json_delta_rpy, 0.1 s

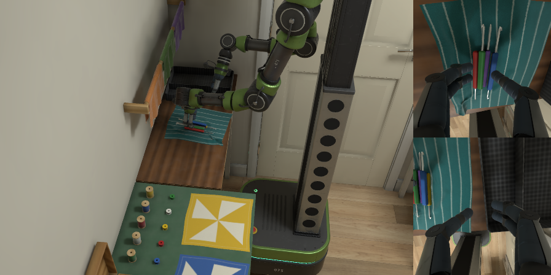R 395 -192 101, 26 0 -97, 0 -100 0, 33, tips 0 -25 145, 12 25 146, -12 25 146. L 473 -5 52, 1 -14 -99, -20 -97 13, 32, tips 0 25 145, 12 -24 146, -12 -24 146. Base. Camera 181 1669 1506, 10 -73 -68, -99 -13 0

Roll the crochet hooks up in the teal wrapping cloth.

{"right": {"position": {"x": -5.8, "y": 14.4, "z": -2.5}, "rotation": {"roll": -0.1, "pitch": 0.3, "yaw": -0.2}, "grip": 0.20, "thumb": {"thumb_x": 0.0, "thumb_y": 4.4, "thumb_z": -1.3}, "index": {"index_x": 0.0, "index_y": -2.7, "index_z": -0.8}, "middle": {"middle_x": 0.0, "middle_y": -2.5, "middle_z": -0.2}}, "left": {"position": {"x": 5.2, "y": 3.0, "z": 1.6}, "rotation": {"roll": 0.4, "pitch": -1.0, "yaw": 0.5}, "grip": 0.23}}
